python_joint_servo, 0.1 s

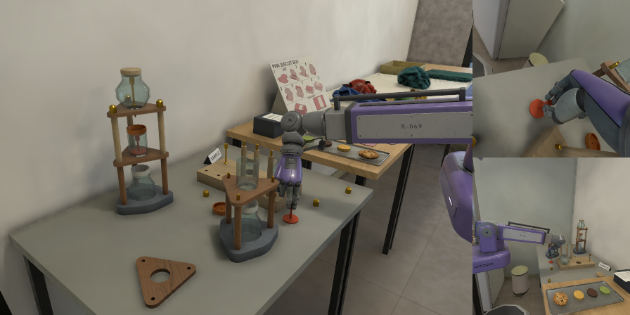R joints 8 79 39 35 -91 -111, 521 37 58, 0 0 -100, -18 98 0, 7, tips 16 37 122, 23 61 122, 6 58 123, -8 29 70, -17 31 62. Torso joints 602. Base. Camera 355 941 587, 32 -86 -40, -93 -36 2
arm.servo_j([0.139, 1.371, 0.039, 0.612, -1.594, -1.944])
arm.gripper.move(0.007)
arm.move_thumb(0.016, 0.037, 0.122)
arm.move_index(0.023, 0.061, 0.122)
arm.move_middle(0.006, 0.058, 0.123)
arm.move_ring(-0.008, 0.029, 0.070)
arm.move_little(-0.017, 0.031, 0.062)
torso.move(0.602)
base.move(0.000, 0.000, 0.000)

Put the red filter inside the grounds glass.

arm.servo_j([0.138, 1.388, 0.037, 0.614, -1.603, -1.926])
arm.gripper.move(0.000)
arm.move_thumb(0.016, 0.042, 0.121)
arm.move_middle(0.006, 0.053, 0.121)
arm.move_ring(-0.008, 0.029, 0.067)
arm.move_little(-0.016, 0.031, 0.061)
